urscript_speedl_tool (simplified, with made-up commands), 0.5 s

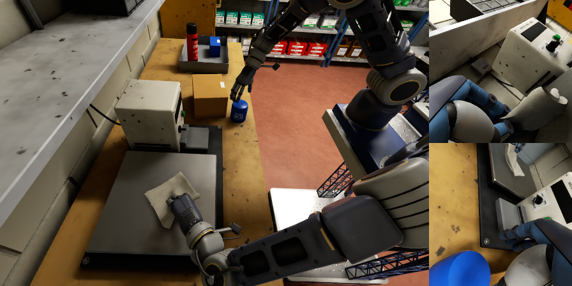R 148 480 702, 0 100 0, -66 0 -75, 81, tips 13 -10 103, 18 88 105, 4 89 105, -10 90 102. L -73 506 230, -43 71 56, 43 71 -56, 0, tips 12 -30 103, 18 -40 105, 3 -38 105, -11 -39 102. Camera 618, 4 75 66, 100 -5 0

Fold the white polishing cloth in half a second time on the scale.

right: speedl(in_tool([0.000, 0.000, 0.000, 0.00, 0.00, 0.00]), a=5)
right: rq_move(0)
right: set_thumb([0.000, 0.000, 0.000])
right: set_index([0.000, 0.000, 0.000])
right: set_middle([0.000, 0.000, 0.000])
right: set_ring([0.000, 0.000, 0.000])
left: speedl(in_tool([0.003, -0.093, -0.029, -0.51, 0.04, 0.04]), a=5)
left: rq_move(255)
left: set_thumb([0.000, 0.000, 0.000])
left: set_index([0.000, 0.000, 0.000])
left: set_middle([0.000, 0.000, 0.000])
left: set_ring([0.000, 0.000, 0.000])
